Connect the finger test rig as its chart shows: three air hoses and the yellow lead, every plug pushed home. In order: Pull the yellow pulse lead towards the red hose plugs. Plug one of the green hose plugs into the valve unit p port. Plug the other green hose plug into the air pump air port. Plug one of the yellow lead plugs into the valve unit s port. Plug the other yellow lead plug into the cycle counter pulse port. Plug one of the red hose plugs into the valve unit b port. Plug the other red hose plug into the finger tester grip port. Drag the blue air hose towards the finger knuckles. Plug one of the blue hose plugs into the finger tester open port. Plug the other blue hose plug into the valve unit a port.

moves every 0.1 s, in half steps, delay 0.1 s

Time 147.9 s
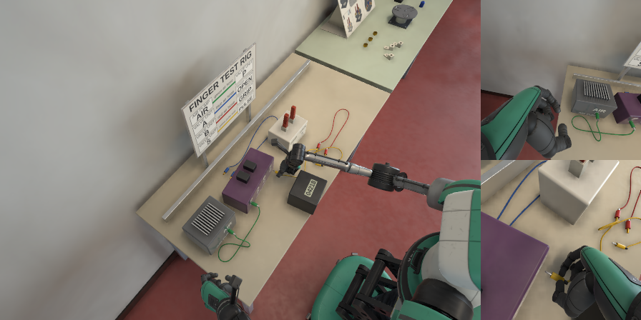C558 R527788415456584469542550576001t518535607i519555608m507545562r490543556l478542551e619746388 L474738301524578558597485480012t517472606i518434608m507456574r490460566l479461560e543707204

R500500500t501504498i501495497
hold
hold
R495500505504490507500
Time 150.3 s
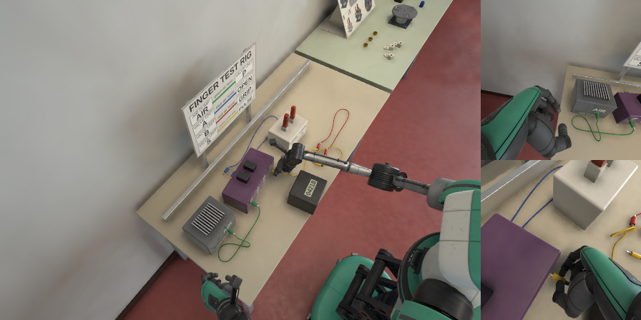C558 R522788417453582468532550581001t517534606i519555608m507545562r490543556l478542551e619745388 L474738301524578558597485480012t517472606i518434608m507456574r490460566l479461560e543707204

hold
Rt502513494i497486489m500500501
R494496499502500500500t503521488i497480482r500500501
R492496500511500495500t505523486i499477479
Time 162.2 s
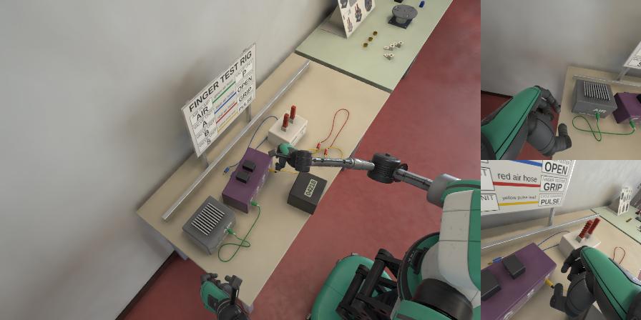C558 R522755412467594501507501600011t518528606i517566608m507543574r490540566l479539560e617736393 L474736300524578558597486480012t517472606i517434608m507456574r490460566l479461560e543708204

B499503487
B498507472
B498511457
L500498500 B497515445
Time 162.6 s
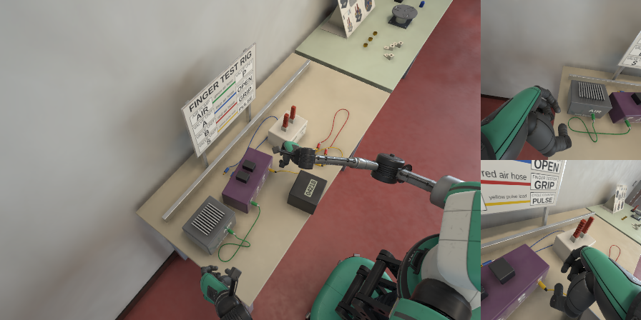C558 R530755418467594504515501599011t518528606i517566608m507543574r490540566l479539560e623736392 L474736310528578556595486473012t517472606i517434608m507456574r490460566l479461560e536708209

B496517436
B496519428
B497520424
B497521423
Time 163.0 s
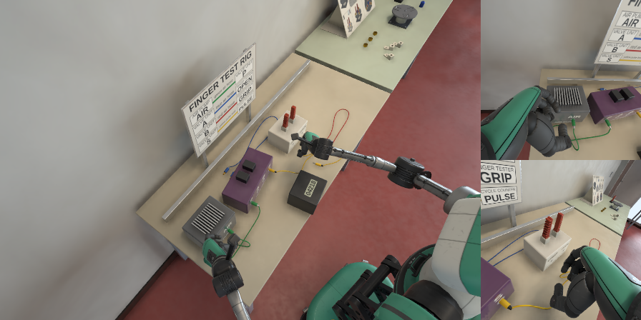C558 R554755430468594510534501594011t518528606i517566608m507543574r490540566l479539560e640736386 L477736335538578549588486454012t517472606i517434608m507456574r490460566l479461560e518708224

B496519427
B496518433
B497515442
B498513453
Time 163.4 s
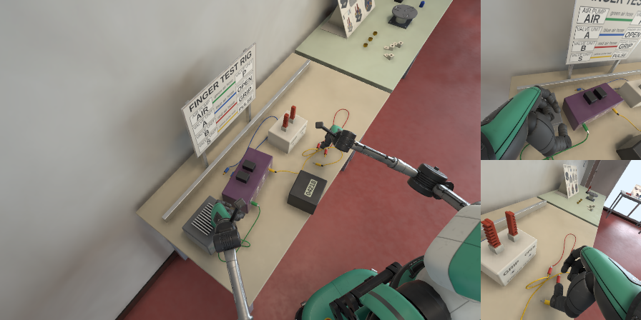C558 R578755437471594516551501586011t518528606i517566608m507543574r490540566l479539560e655736377 L485736359547578541577486438012t517472606i517434608m507456574r490460566l479461560e503708242

B498508467
B499505482
hold
hold
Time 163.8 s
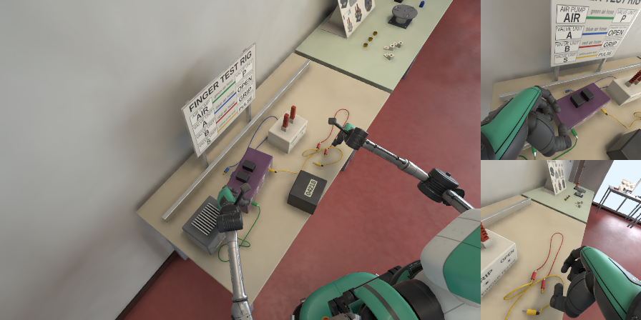C558 R586755439472594518557501582011t518528606i517566608m507543574r490540566l479539560e659736374 L488736367550578538573486433012t517472606i517434608m507456574r490460566l479461560e499708249

hold
R500502498
R499514494500496500500
R497532488500490502500
R494556481503480503500
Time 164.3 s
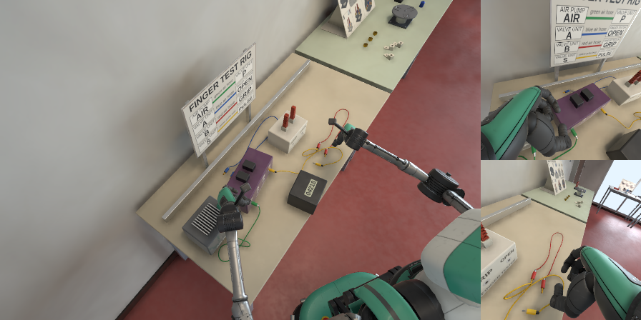C558 R586756438472594518556501583011t518528606i517566608m507543574r490540566l479539560e659737374 L488736367550578538573486433012t517472606i517434608m507456574r490460566l479461560e500708249

R492576473505470505500
R492588471505466505500
R494586475503466505500e551540481
R497568484501476506500e538526486
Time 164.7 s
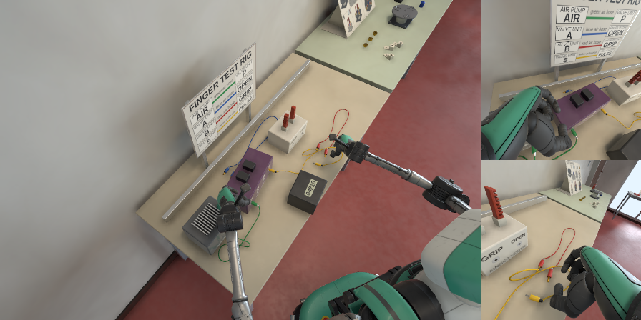C558 R584773432465593514537500593011t518528606i517566608m507543574r490540566l479539560e670748369 L488736367550578538573486433012t517472606i517434608m507456574r490460566l479461560e500708249

R498548492501486504500e522516489
R500524498
R500508500
R500500500500500500500
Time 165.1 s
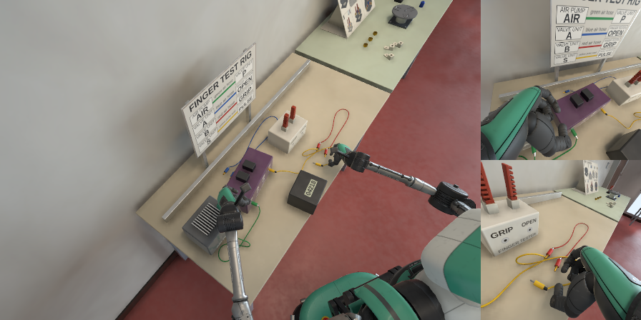C558 R583781431462592511528500596011t518528606i517566608m507543574r490540566l479539560e673750368 L488736367550578538573486433012t517472606i517434608m507456574r490460566l479461560e500708249

hold
R500500500
R494508501
R484516501
R470528504500506500500
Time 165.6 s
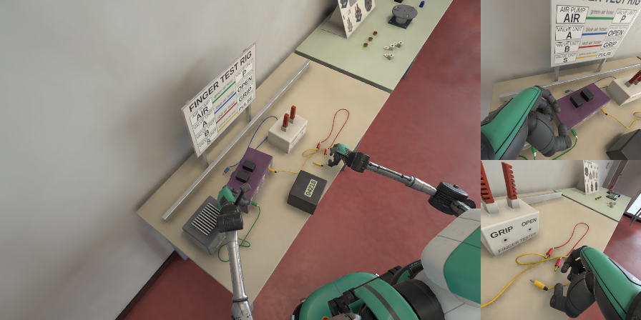C558 R583783431462592511528500596011t518528606i517566608m507543574r490540566l479539560e671750368 L488736367550578538573486433012t517472606i517434608m507456574r490460566l479461560e500708249

R462536506502512500500
R466542503502512500500
R476542501502510500500
R488536501
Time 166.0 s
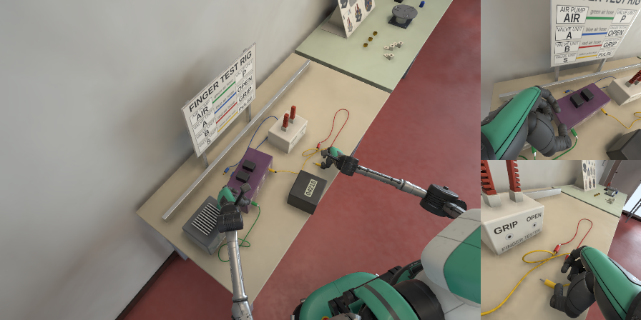C558 R576790432463592514534500594011t518528606i517566608m507543574r490540566l479539560e662752366 L488736367550578538573486433012t517472606i517434608m507456574r490460566l479461560e500708249

R496526501500502500500
R500514500
hold
hold
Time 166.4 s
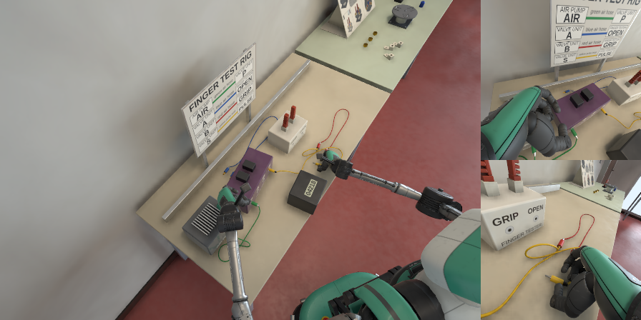C558 R575795432464592514536500593011t518528606i517566608m507543574r490540566l479539560e661752365 L488736367550578538573486433012t517472606i517434608m507456574r490460566l479461560e500708249

hold
R502502502500494500500
R503506503500482500500
R505508503500478500500
R502510502500484502500
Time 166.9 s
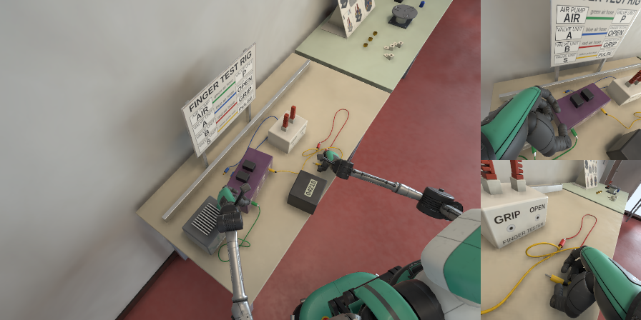C558 R575796432463592511528500596011t518528606i517566608m507543574r490540566l479539560e664753365 L488736367550578538573486433012t517472606i517434608m507456574r490460566l479461560e500708249

R500510500500490502500e511498504
R500510500
R500510502
R500510500
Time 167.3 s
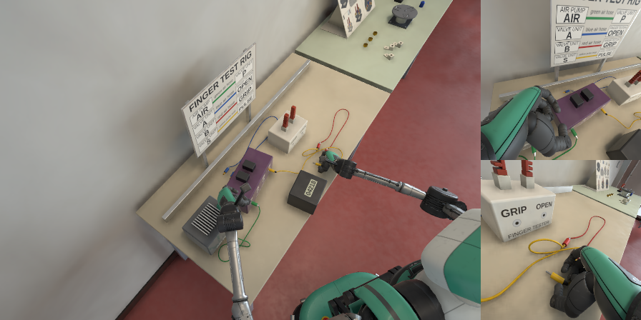C558 R575798432461592509522500597011t518528606i517566608m507543574r490540566l479539560e665753365 L488736367550578538573486433012t517472606i517434608m507456574r490460566l479461560e500708249

R500500500
hold
Rt499500501
hold
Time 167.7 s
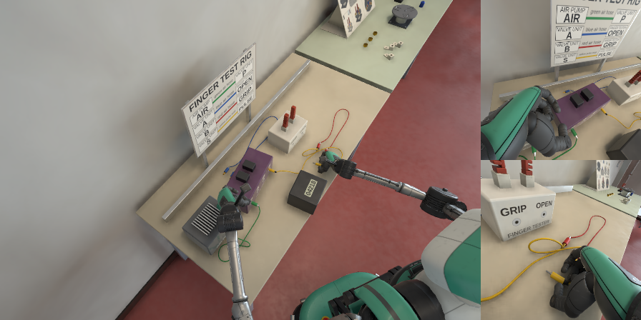C558 R575798432461592509522500597011t518529606i518566608m507543574r490540566l479539560e665753365 L488736367550578538573486433012t517472606i517434608m507456574r490460566l479461560e500708249

R502500500
R502500500t499499500
Rt499501500i500499500
Rt500505500i501495500
Rt500504500
Rt500504500i500495500
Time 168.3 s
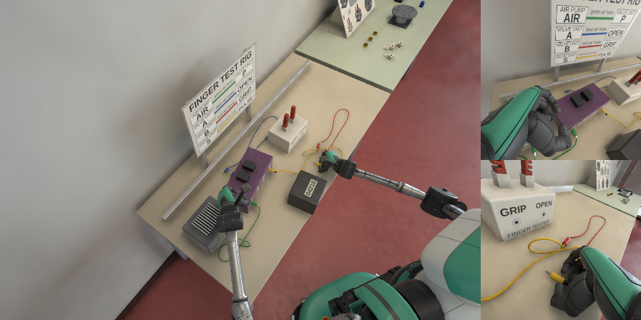C558 R575798432461592509522500597006t518532607i518562608m507543574r490540566l479539560e665753365 L488736367550578538573486433012t517472606i517434608m507456574r490460566l479461560e500708249

Ri500495500
Ri500495500
Rt500502500i501495500
Rt500499500i500499500
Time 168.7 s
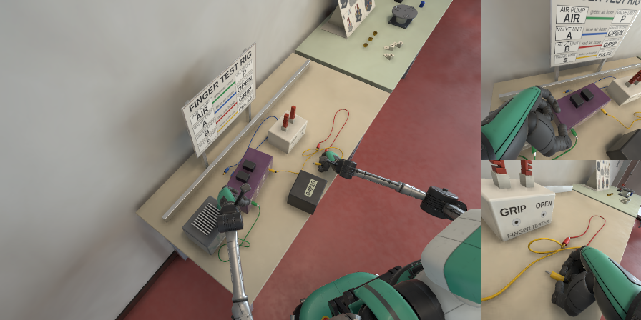C558 R575798432461592509522500597002t518533607i518557608m507543574r490540566l479539560e665753365 L488736367550578538573486433012t517472606i517434608m507456574r490460566l479461560e500708249

Rt500502498i501497498m500500499r500500499l500500499
Rt500505497i501495496m500500497r500500497l500500497
R500502500t500507496i501493496l501500497
Rt500503498i500496498m500500497r500500497
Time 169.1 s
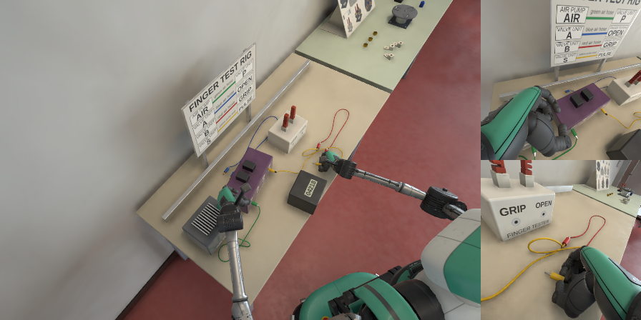C558 R575799432461592509522500597000t518534605i519556607m507543572r490540564l479539557e665753365 L488736367550578538573486433012t517472606i517434608m507456574r490460566l479461560e500708249

Rt500502499i500497499m500500497r500500497l501501498
R500502500m500500497l500500498
Rt500502500m500500497r500500497l500500498
Rm500500497l500500498
Rt501503499i501495498m500500497r500501498l500501498
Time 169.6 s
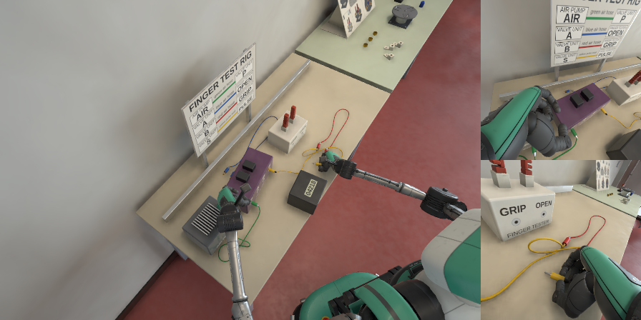C558 R575799432461592509522500597000t518535606i519556607m507543568r491540560l479539555e665753365 L488736367550578538573486433012t517472606i517434608m507456574r490460566l479461560e500708249

Rt501504498m500500497r500501498l500501498
Rt501505498i501494497
Rt500506497i501493497m500501498r499501498l500501498
Rt500507497
R500500500i502492496
R500494502504496499500t501511495i502489494m500501499r500501499
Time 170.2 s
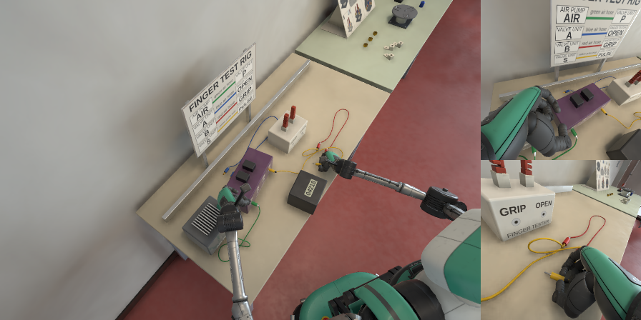C558 R575799432461592509522500597000t518535605i519556607m507544564r490541557l478541551e665753365 L488736367550578538573486433012t517472606i517434608m507456574r490460566l479461560e500708249

R502484502508492500500t501512494l500501500
R504470501516484500500t501511495r500501499
R507460503526478498500t501507497i500493497r500501499
R511452502536470498500t502506498i500494497r500501499
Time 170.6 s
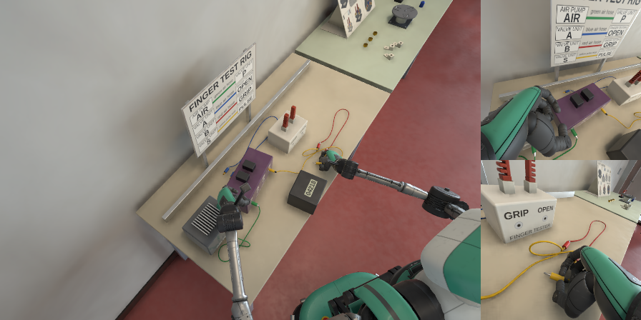C558 R576794433461591514514491599000t517535606i520556608m507545563r490542556l478542551e670753366 L488736367550578538573486433012t517472606i517434608m507456574r490460566l479461560e500708249

R512446497545462498500
R513446493549456498500t501507497i501493496
R512450489550454495500t501509496i501492496
R512456489550456495500t501510495i502491495e565484498
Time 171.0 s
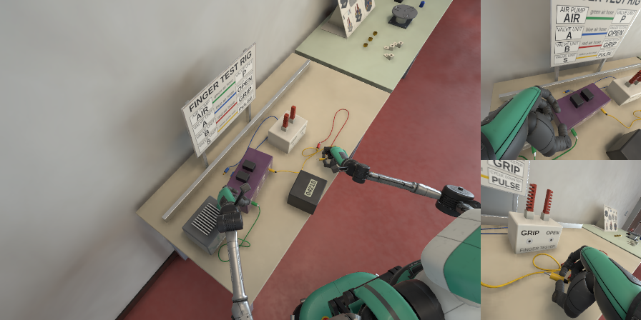C558 R578785433457586529491465593001t518535606i519556608m507545563r490543556l478542551e681752366 L488736367550578538573486433012t517472606i517434608m507456574r490460566l479461560e500708249

R512460487552456495500t501511494i502489494e560486495
R512464487552456495500t502512494i503488493e553492490
R511470485552458493500t502513493i502487492
R511470483554458492500
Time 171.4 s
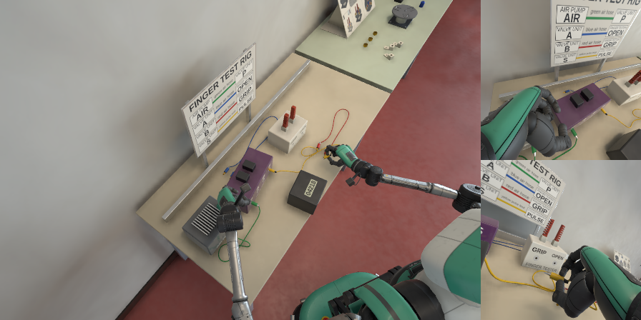C558 R580775431448573545460433563000t518535606i519555608m507545563r490543556l478542551e696749364 L488736367550578538573486433012t517472606i517434608m507456574r490460566l479461560e500708249

R510472481554458492500
R510474479554458492500
R510478481553460490500
R515488484553462488500e453590416
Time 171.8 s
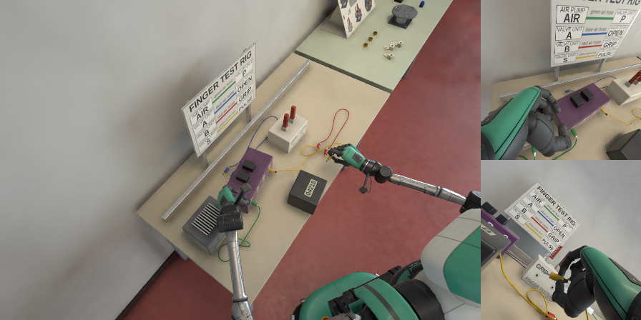C558 R581768427437557553443420519000t518535606i521555608m507545563r490543556l478542551e697760354 L488736367550578538573486433012t517472606i517434608m507456574r490460566l479461560e500708249

R519490486553462488500e452562439
R515484484555462490500
R513484483556462492500
R511484483554462492500
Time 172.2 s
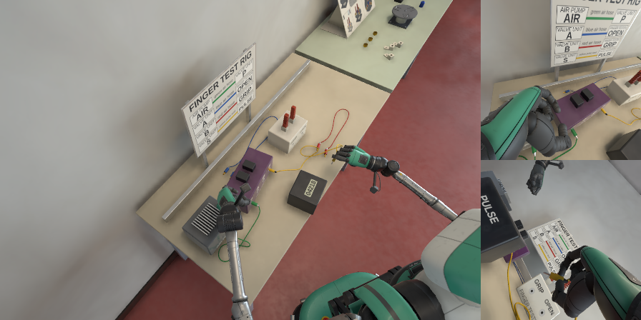C558 R584765423426541553438427471000t518535606i521555608m507545563r490543556l478542551e690768346 L488736367550578538573486433012t517472606i517434608m507456574r490460566l479461560e500707249

R509484484553462490500
R509484484555462490500
R508484482555462490500
R508486482555464490500
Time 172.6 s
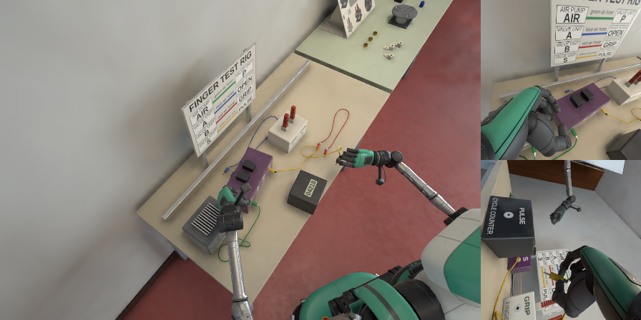C558 R586762419415527545448450431000t518535606i521555608m507545563r490543556l478542551e689764352 L488736367550578538573486433012t517472606i517434608m507456574r490460566l479461560e500708249

R508488482555464490500
R508488482557462488500
R508488482557462488500
R506488482555464488500
